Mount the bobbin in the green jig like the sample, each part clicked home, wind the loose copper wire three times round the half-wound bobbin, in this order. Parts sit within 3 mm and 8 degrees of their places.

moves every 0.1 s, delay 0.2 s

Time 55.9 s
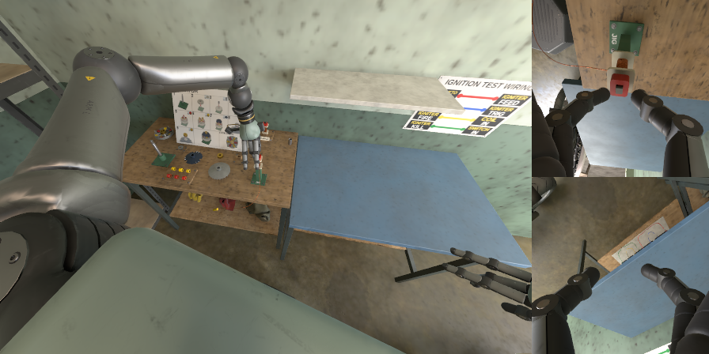C552 R625616258501597522428485568046t500468645i523603629m500531647r477603629e621503179 L490630383520597490519506598021t500521645i523401632m500482646r477402633e423538341 E523552

L498507497t500499500i500496497m500501500r500496496
L498509497t500497499m500505498
L498512497t500497500i500498498m500503500r500497497
L498516497i500501500r500498498
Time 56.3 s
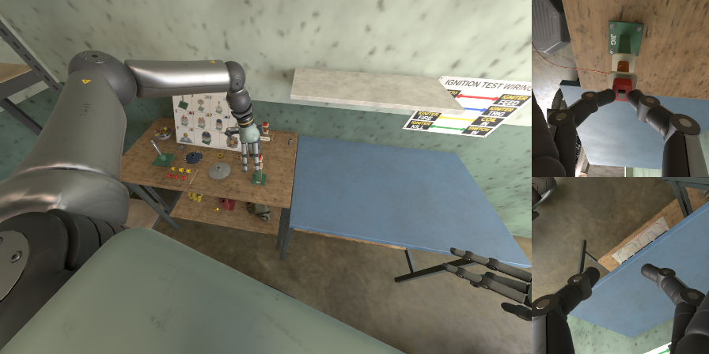C552 R626616258501597522428485568046t500468645i523603629m500531647r477603629e621503180 L490632382522597493519503598013t500517644i523400632m500487644r477402633e421540341 E523552

L497520496i500503502
L497521496i500503503e502506501
L497521496r500497497
Li500502502
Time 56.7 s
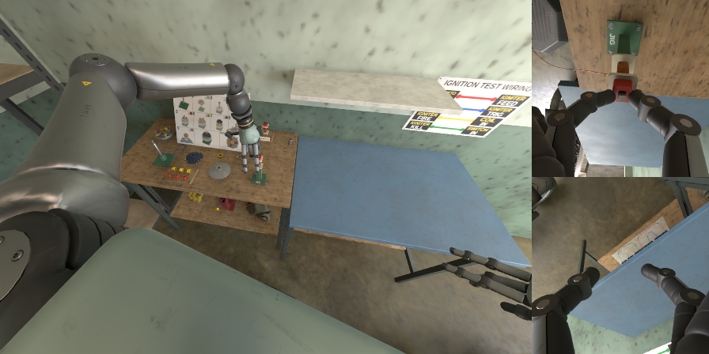C552 R626616259501597523428485568046t500468645i523603629m500531647r477603629e621503181 L491633383523597494519502598013t500518644i523401632m500487643r477404635e420541342 E523552

Li500500499
hold
L497513497t500498500i500499499m500502501r500498498
L498502500t500501500i500502502m500501500r500499500
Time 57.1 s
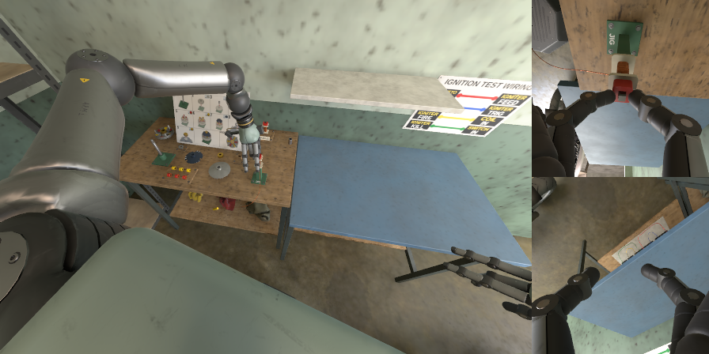C552 R626615259501597522428485568046t500468645i523603629m500531647r477603629e621503181 L491632383523597494519502598013t500518644i523403634m500487642r477405636e420539342 E523552

L500497501m500499500
L500497500i500501502
L499494499t500502500i500499499m500500499r500499500
L499490498t500502500m500499500
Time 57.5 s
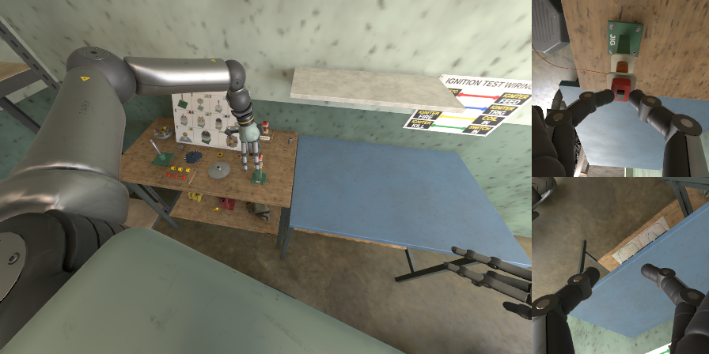C552 R626615259501598522428485568046t500468645i523603629m500531647r477603629e620503179 L490631382521597492519504598015t500519644i523404634m500486643r477406636e421538341 E523552

L500484499t500507500i500498498m500493501r500498498
L500480499t500510501m500487503r500496497
L500480500t500510501i500492494m500487503
L500484500r500496497
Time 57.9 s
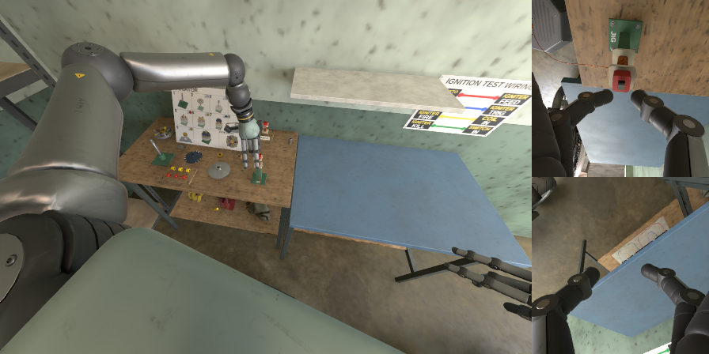C552 R626614258501597522428485568046t500468645i523603629m500531647r477603629e620503179 L491626383521597492519503598022t500522644i523405636m500483643r477406636e421536340 E523552

L499491499499497500500i500494494m500495501r500496497
L499496499498493501500t500503500i500497497m500497501r500496496
L499499499497486501500r500496496
L500500499495478502500
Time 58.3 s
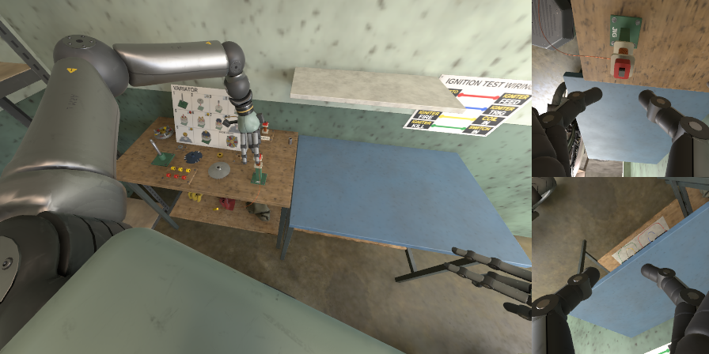C552 R625615258501597522428485568046t500468645i523603629m500531647r477603629e620503179 L491620383521597492515505599041t500530645i523399630m500472646r477402633e420534340 E523552

L499500499493470502500r500498498
L499500499492464502500e500502501
L499499499491460503500e503497501
L499499499491459503500r500498498
